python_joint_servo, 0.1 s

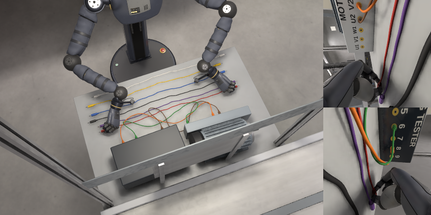R joints 56 43 -70 87 1 -82 34, 647 -380 12, 8 -77 -64, 99 2 10, 1, tips 13 35 124, 16 57 125, 6 44 70, -10 40 63, -21 39 56. L joints 89 38 -122 88 24 -78 62, 644 363 11, 9 76 -64, -99 2 -11, 1, tips 12 -35 124, 16 -59 125, 7 -44 72, -9 -40 63, -20 -39 57. Torso joints 675. Base. Camera 1278 -254 1688, -36 11 -93, 33 94 -2
right.servo_j([0.969, 0.742, -1.228, 1.527, 0.025, -1.429, 0.592])
right.gripper.move(0.001)
right.move_thumb(0.013, 0.035, 0.124)
right.move_index(0.016, 0.057, 0.125)
right.move_middle(0.006, 0.044, 0.070)
right.move_ring(-0.010, 0.040, 0.063)
right.move_little(-0.021, 0.039, 0.056)
left.servo_j([1.559, 0.665, -2.129, 1.542, 0.423, -1.357, 1.079])
left.gripper.move(0.001)
left.move_thumb(0.012, -0.035, 0.124)
left.move_index(0.016, -0.059, 0.125)
left.move_middle(0.007, -0.044, 0.072)
left.move_ring(-0.009, -0.040, 0.063)
left.move_little(-0.020, -0.039, 0.057)
torso.move(0.675)
base.move(0.000, 0.000, 0.000)

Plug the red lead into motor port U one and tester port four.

right.servo_j([0.982, 0.749, -1.219, 1.545, 0.038, -1.444, 0.575])
right.gripper.move(0.000)
right.move_thumb(0.016, 0.044, 0.122)
right.move_index(0.017, 0.049, 0.123)
right.move_middle(0.006, 0.044, 0.067)
right.move_ring(-0.010, 0.040, 0.060)
right.move_little(-0.020, 0.040, 0.055)
left.servo_j([1.579, 0.679, -2.121, 1.566, 0.432, -1.367, 1.064])
left.gripper.move(0.000)
left.move_thumb(0.016, -0.043, 0.121)
left.move_index(0.017, -0.053, 0.123)
left.move_middle(0.007, -0.044, 0.069)
left.move_ring(-0.009, -0.040, 0.061)
left.move_little(-0.020, -0.039, 0.055)
